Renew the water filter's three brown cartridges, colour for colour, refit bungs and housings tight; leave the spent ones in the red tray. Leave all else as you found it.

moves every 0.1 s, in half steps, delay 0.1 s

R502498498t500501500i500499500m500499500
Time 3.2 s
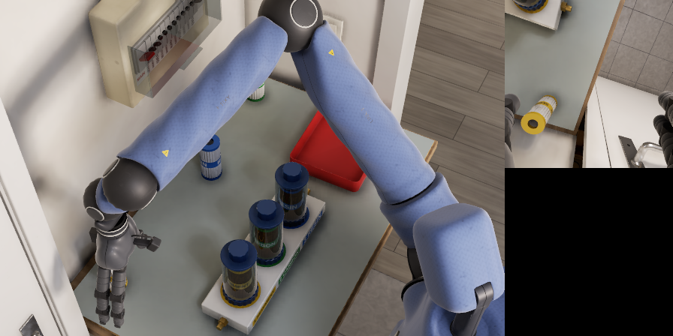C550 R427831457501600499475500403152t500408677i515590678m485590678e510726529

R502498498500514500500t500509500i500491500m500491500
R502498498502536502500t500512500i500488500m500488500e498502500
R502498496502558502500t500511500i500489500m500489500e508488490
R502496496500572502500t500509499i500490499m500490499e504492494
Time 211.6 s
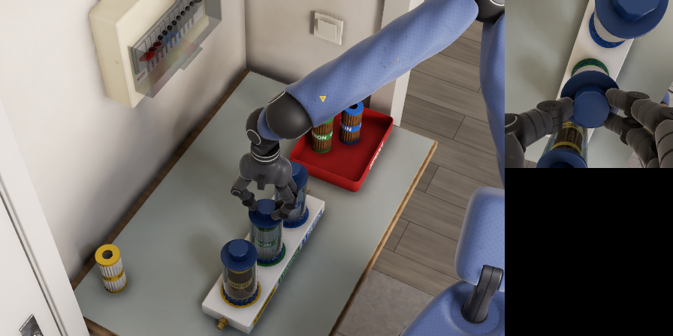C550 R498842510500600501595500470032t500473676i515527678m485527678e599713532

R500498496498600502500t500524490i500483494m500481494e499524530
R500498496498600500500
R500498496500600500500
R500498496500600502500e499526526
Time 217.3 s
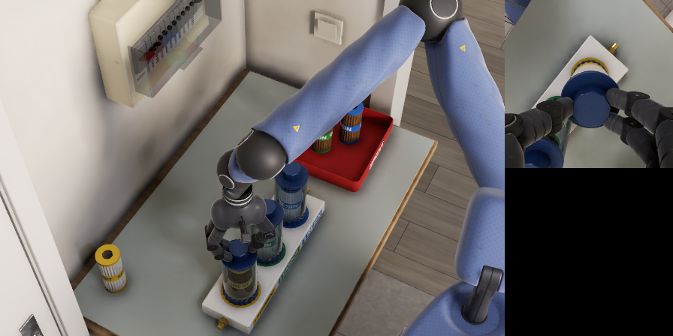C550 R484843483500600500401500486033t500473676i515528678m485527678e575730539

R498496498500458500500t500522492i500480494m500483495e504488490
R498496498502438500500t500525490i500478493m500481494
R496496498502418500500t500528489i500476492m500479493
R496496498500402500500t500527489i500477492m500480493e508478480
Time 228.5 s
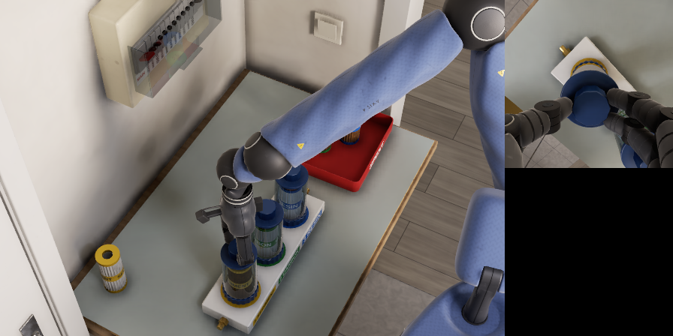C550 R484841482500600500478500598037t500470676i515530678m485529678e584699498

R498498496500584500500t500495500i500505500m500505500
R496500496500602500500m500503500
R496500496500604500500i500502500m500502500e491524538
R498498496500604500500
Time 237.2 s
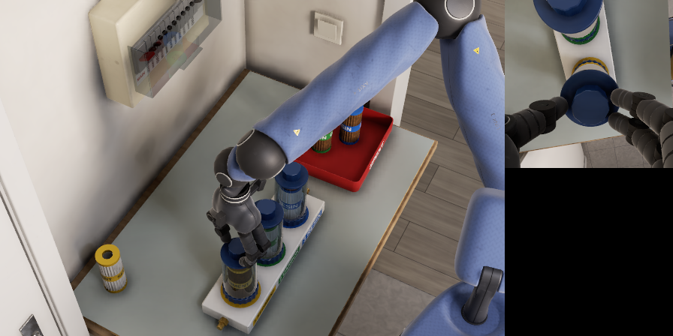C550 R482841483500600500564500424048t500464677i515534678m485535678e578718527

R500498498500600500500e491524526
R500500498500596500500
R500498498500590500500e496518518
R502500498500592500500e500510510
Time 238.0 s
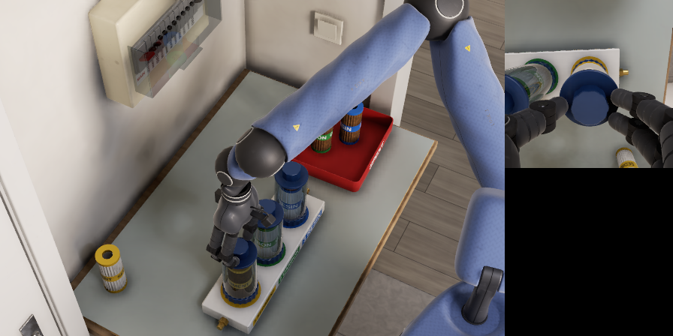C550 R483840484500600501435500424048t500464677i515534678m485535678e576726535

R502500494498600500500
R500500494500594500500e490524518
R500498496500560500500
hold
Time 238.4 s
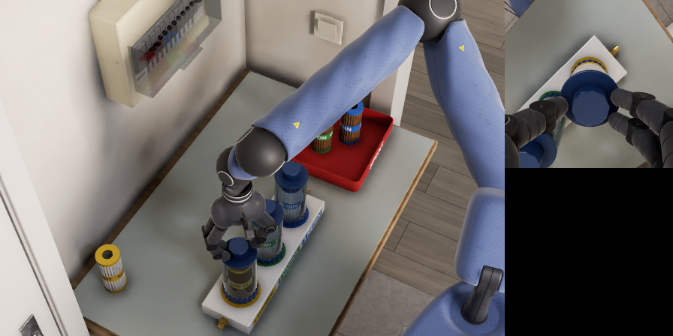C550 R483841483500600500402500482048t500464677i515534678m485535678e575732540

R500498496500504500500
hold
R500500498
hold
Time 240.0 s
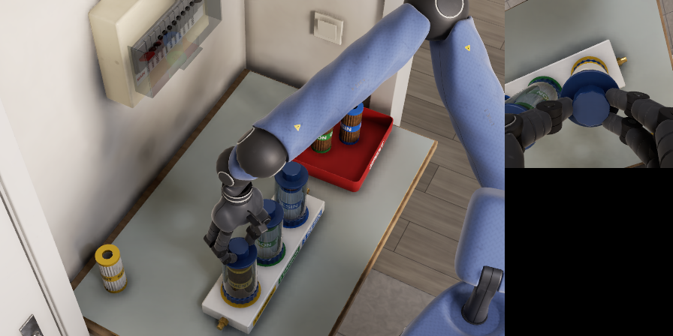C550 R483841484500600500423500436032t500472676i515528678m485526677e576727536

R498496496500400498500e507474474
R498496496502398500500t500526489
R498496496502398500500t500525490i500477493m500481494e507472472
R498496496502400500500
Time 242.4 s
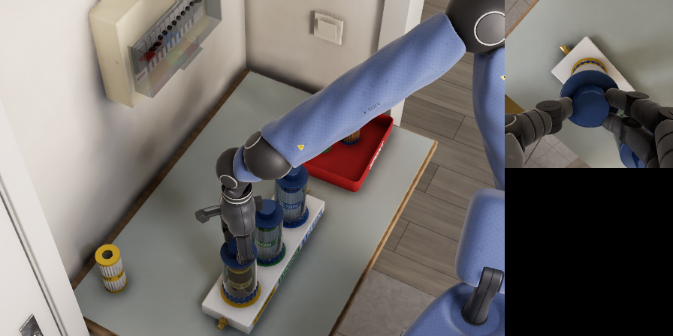C550 R484840482500600501475499597032t500472676i515527678m485526677e584697494

Rt500517494i500484495m500489497
hold
hold
R498464496500508500500e512504524
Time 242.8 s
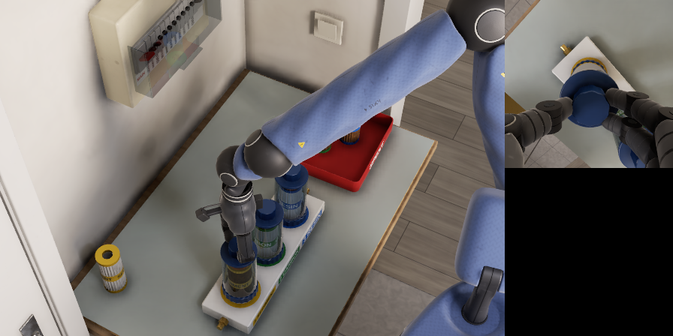C550 R484839482500600500475500597032t500472676i515528678m485526678e585698496

R500430498500514500500e529500527
R500400498500518500500t500518494i500483495m500488497
R502388496500518500500t500521492i500481494m500486495
R500384494502518500500t500523491i500479493m500484495e538488495
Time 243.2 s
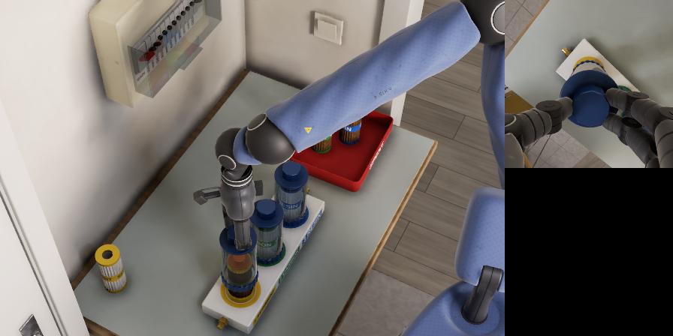C550 R484824483500600500485500599032t500472676i515528678m485526678e590697498

R502392494500518498500t500524490m500483494e530492499
R516418492500518498500i500478493
R536442483500516498500t500524491
R569466471500518500500e559498525
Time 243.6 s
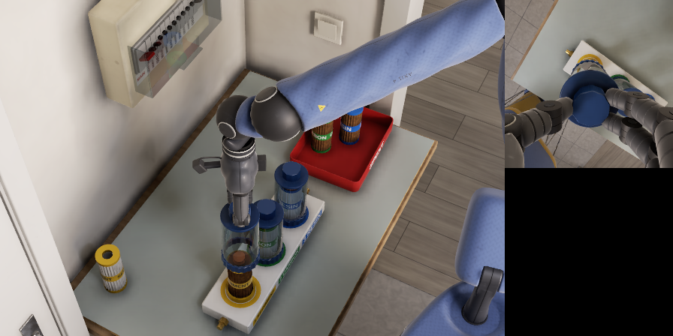C550 R486805482500600500498500600032t500472676i515528678m485526678e599693497

R593482462500518500500e569508555
R603512464500518500500e565514561
R595538466500516498500
R571572471500516498500
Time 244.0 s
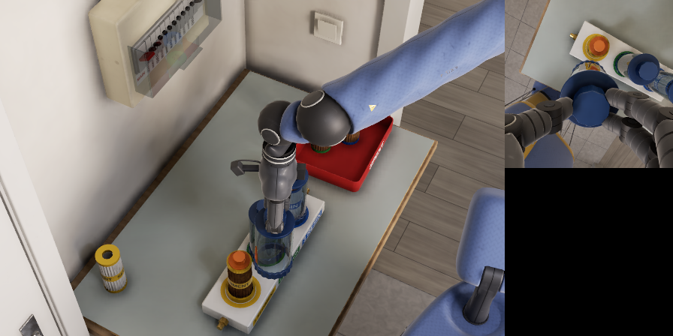C550 R505804475499600501511500599032t500472676i515528678m485526678e614694504

R544596479500518498500
R520610488498518498500e461534553
R508612494498518498500e449536547
R504614496500518500500e439538545
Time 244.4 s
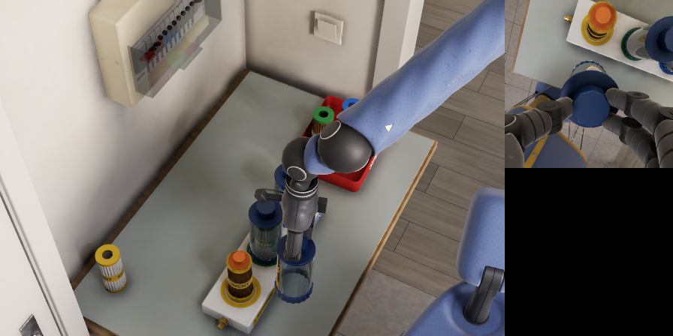C550 R513824472500600501523500597032t500472676i515528678m485526678e613699515

R502612496500516500500e433540541
R500598496500516500500e439538535
R500580496500516500500e447534529
R500556496500510502500e464524523
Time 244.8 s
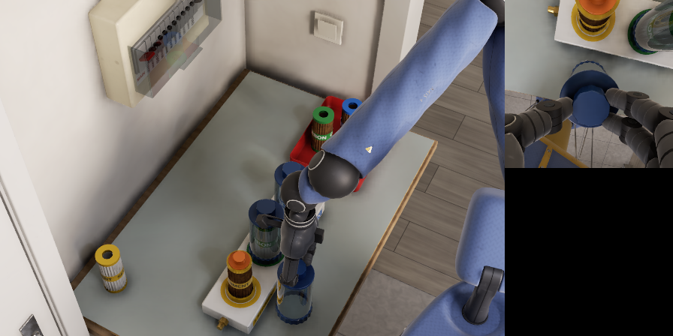C550 R514847471501600500535499594032t500472676i515528678m485526678e599707523

R500532496e480516514
R500514496e492508508
hold
R502504498
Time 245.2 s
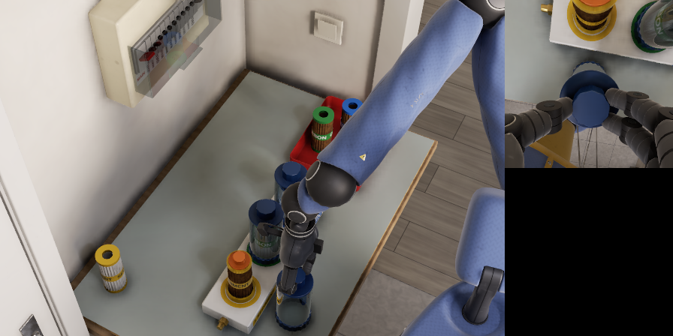C550 R514853471499600500538500593032t500472676i515527678m485526677e593710525

hold
Rt500519493i500483494m500487496
R502502498t500506498i500494499m500496499
R502500498t500499500i500501500m500501500
Rt500498500i500502500m500502500
R502496498t500498500i500504500m500503500
R500478496t500498500m500504500
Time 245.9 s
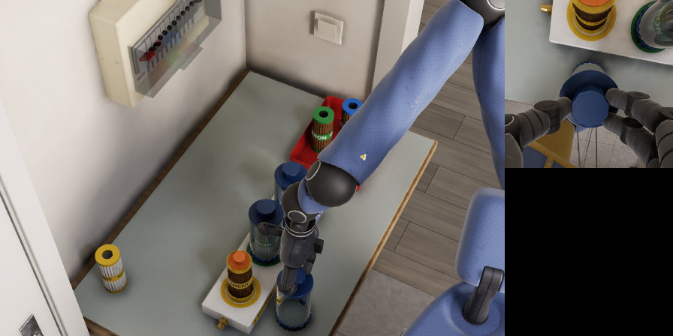C550 R514853471500600500538500593036t500470676i515529678m485527677e594710525

R498458496500504500500t500498500i500503500
R492452498500518500500m500502500
R484460502502530498500m500501500e510490488
R464470511502536498500t500499500m500501500e490494484
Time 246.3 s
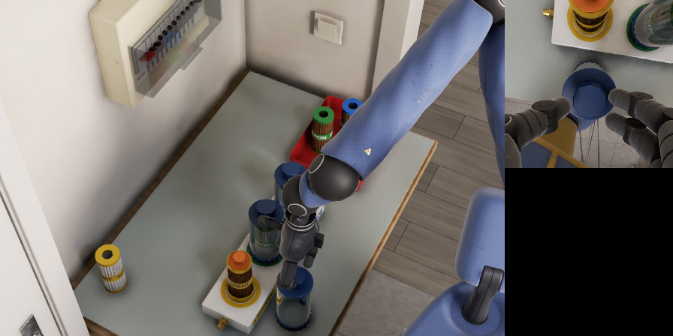C550 R513846471499600500543500590041t500467676i515532678m485531677e598708524

R446476515502536498500m500502500e476498486
R436482517502538498500e464504491
R434486517502538500500e458508491
R434488519502536500500e458510493
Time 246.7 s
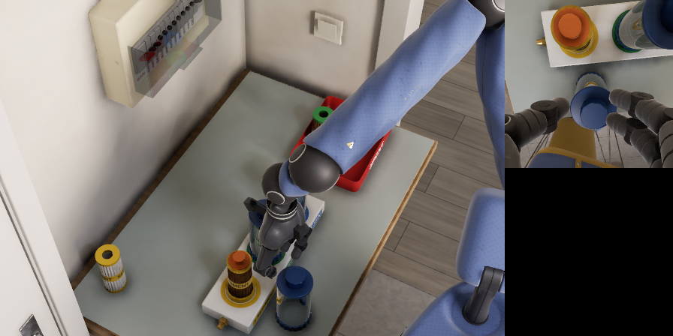C550 R504841475501600501565498576043t500466676i515533678m485532678e593708521

R436490519502536500500e456512491
R438494519502538500500
R440496517502538500500
R452500513502536498500
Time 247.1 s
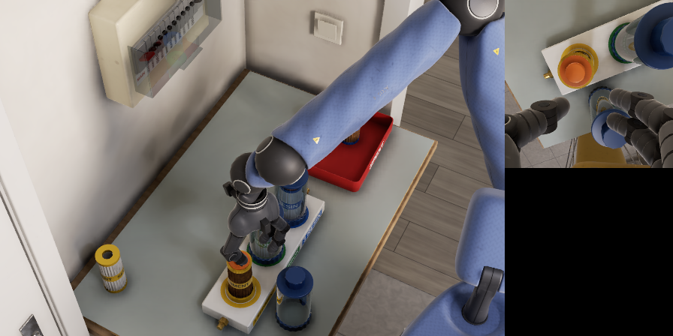C550 R490840480503600501583497556044t500466676i515533678m485533678e584710519

R466506509502536498500
R482514502502536500500
R494518498502534500500
R498512496502522500500
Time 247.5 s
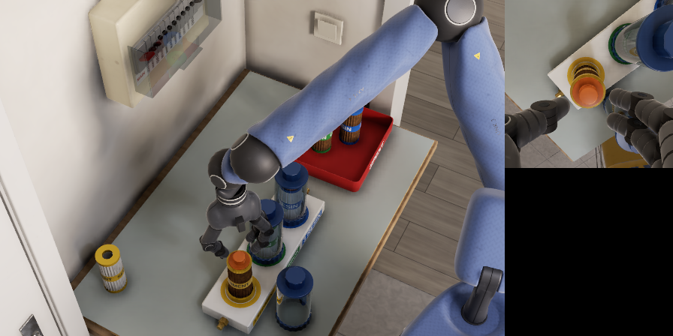C550 R483841482505600501595495531044t500466676i515533678m485533678e577714520

hold
hold
hold
R500504498500500500500t500503500i500496500m500497500
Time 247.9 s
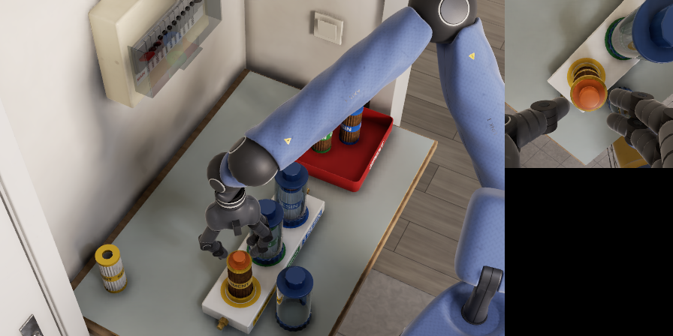C550 R482843482505600502597495522044t500466676i515533678m485533678e575716521

R500512498t500504500i500495500m500491500
R500518496t500504500i500495500
R498520496t500504500i500495500m500496500e490508504
R498520496t500504500i500495500m500497500e490506504
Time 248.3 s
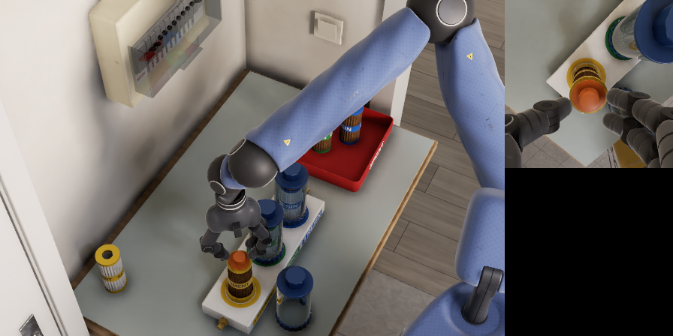C550 R483845482505600501597495522035t500470676i515528678m485526678e574717522

R500516496t500504500
R500516496t500502500m500499500
R500514498t500509497i500492498m500493498
R500508498t500502500i500498500m500499500
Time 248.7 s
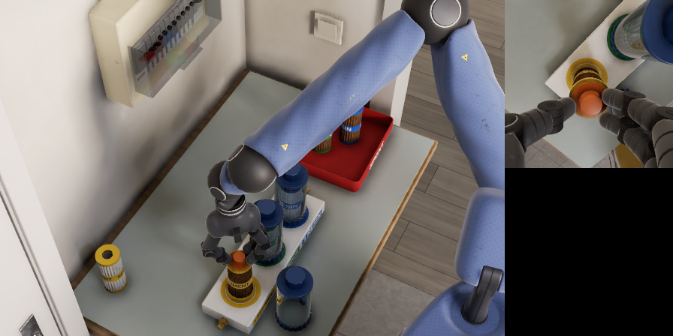C550 R482849482505600501597495522027t500474676i515524678m485524678e572718523

Rt500508498i500493498m500494499
Rt500507498i500493498m500495499
Rt500503499i500497499m500498499
Rt500505499i500495499m500498500
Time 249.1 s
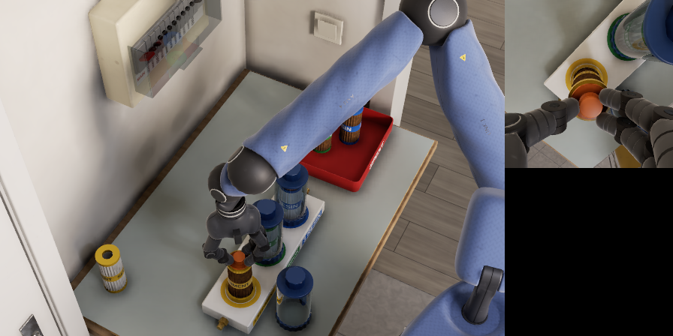C550 R483850482505600501597495522018t500479675i515520677m485519677e572718523

Rt500513496i500489497m500493498
R500498498t500522491i500482494m500485495
R500496498t500523490i500480493m500485494
Rt500523489i500479492m500485494
Rt500523489i500479492
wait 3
R498492498
R500486498
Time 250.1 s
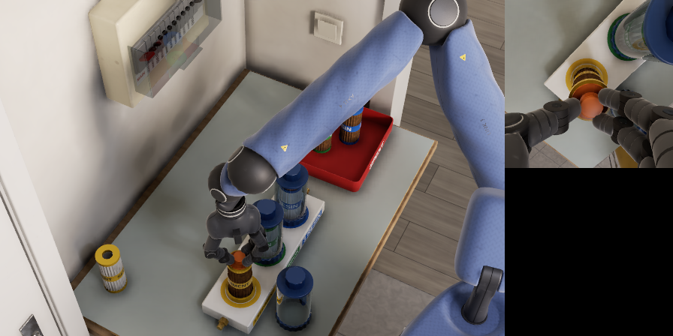C550 R483850482505600501597495522014t500481675i515520677m485515676e572718523

R500478496
R500472496
R500466496
R500464496
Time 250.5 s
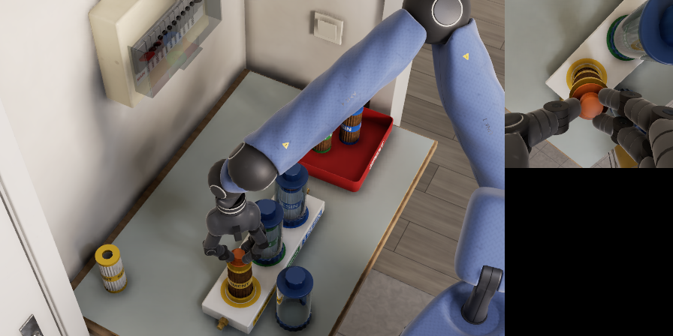C550 R482847482505600501597495522014t500481675i515520677m485515676e573717523

R498474496
hold
hold
hold
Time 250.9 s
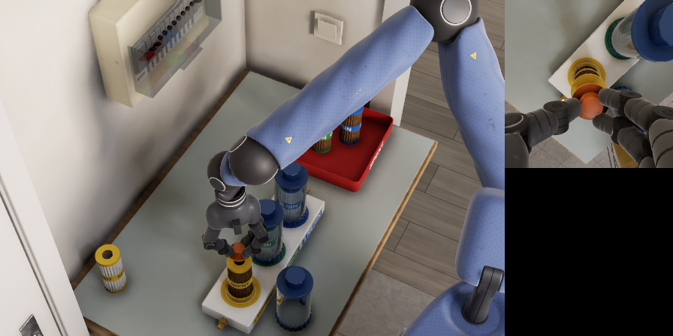C550 R482842482505600501597495522014t500481675i515520677m485515676e575715521

R478494516500496500500
R455490537500492500500e482502486
R433494555500490500500e468506481
R423504564502490500500
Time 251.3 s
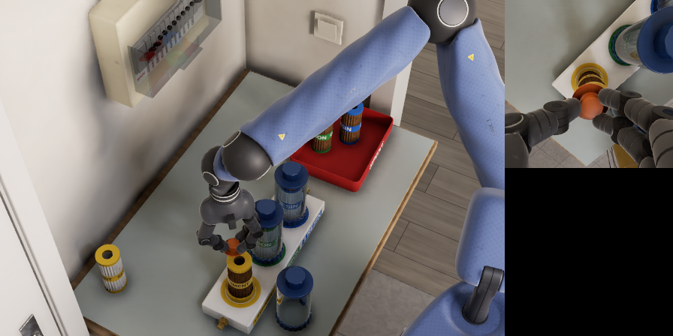C550 R478841486505600501597495525014t500481675i515520677m485515676e574715520

R423524564502490500500
R429544559502492502500
R449570543502490502500
R469592527502490502500
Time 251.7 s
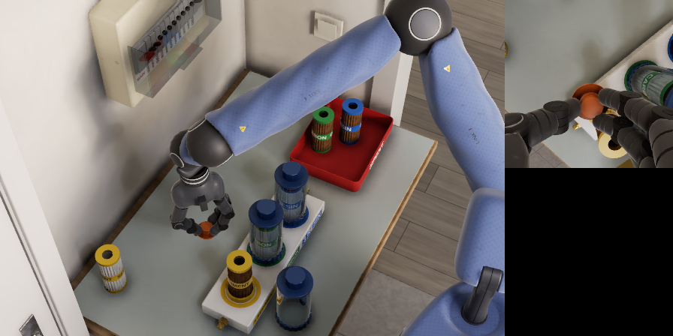C550 R463846500506600501595494531014t500481675i515520677m485515676e563720518

R486604508502490502500m500487495e454554525
R496608500500490502500e459554527
R502608496500490502500e460554525
R502604498502492502500
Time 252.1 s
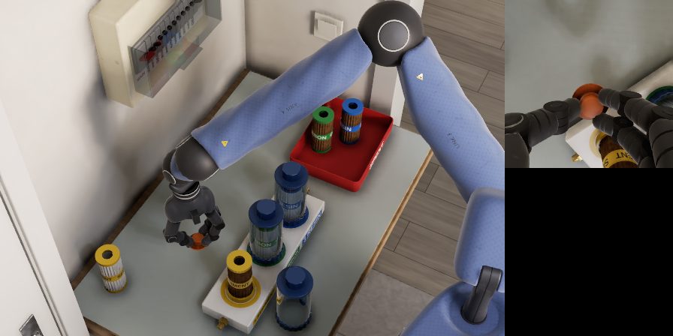C550 R458866504505600502592494538014t500481675i515520677m485515676e553730522

R502586498502492502500
R500566496500492500500
R502542496
R502524498
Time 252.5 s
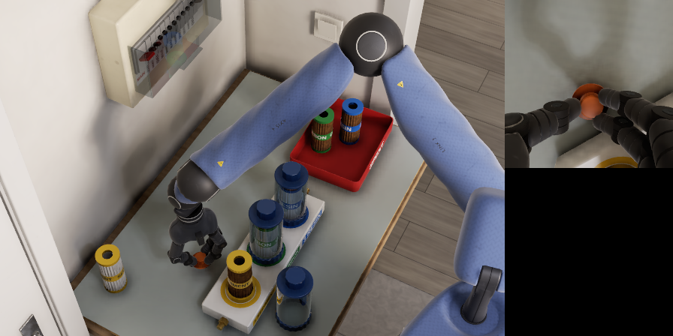C550 R459885504505600502590494544014t500481675i515520677m485515676e546740526

R502510500
R500502498
hold
hold
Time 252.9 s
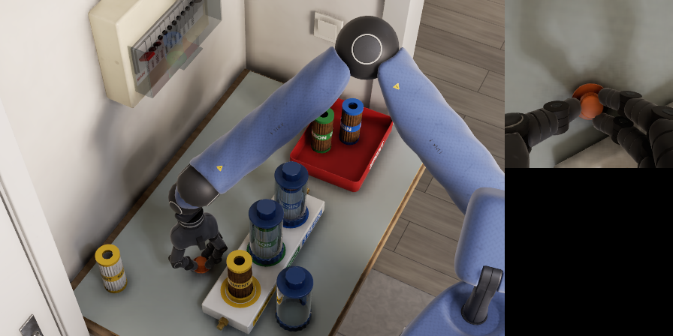C550 R459888504505600502590495544014t500481675i515520677m485515676e545742526

R500500498500498500500t500512495i500489496m500493498
R500498498t500499500i500499500m500499500
Rt500498500i500501500m500501500
Rt500497500i500503500m500503500
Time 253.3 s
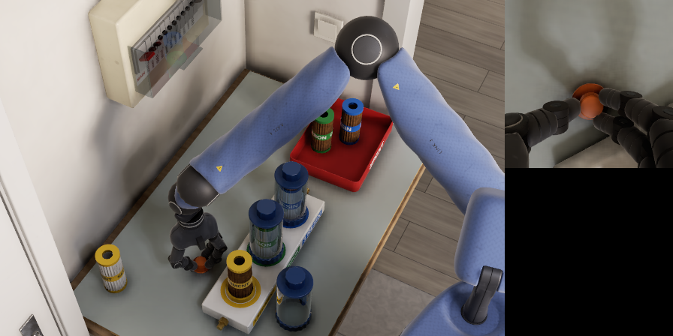C550 R459888504505600503589495545016t500479675i515520677m485516676e545742526

R502498498t500497500i500504500m500504500
R502494498500502500500t500492500i500509500m500511500
R500474498500504500500t500480501i500519501m500523501
R500450498500508500500t500479501i500520500m500523501
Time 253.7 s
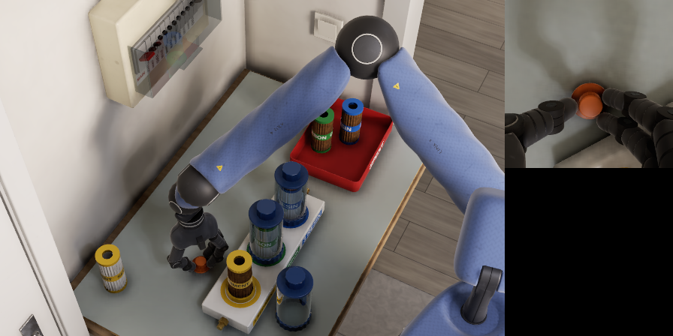C550 R459888504505600502590495544029t500473675i515526677m485523676e546742526

R502424496500516502500t500485501i500514500
R502406494500524502500m500508501e536458493
R506394494500530500500e538454487
R508392492500530500500e540456489
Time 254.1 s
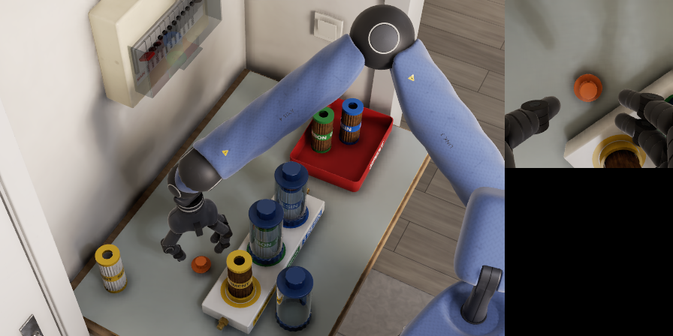C550 R459871503504600502595496532065t500455677i515543678m485543678e552735525

R512394486500530500500e542460491
R518394482500530500500e544458489
R529402471498530500500e546462493
R543418459498530500500e550466499
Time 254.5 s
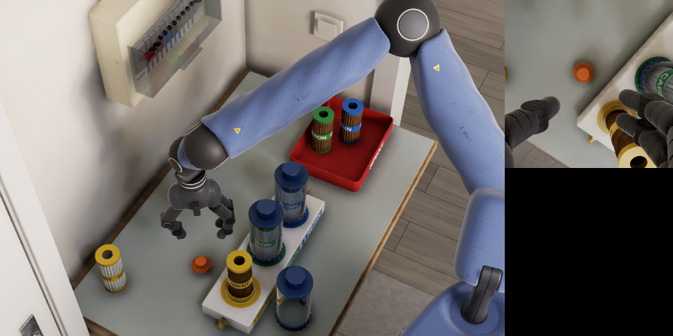C550 R462849501503600501599497510066t500455677i515543678m485544678e561725523

R561452447500530500500
R571482437500530500500
R571506435500530500500
R565518441498530500500
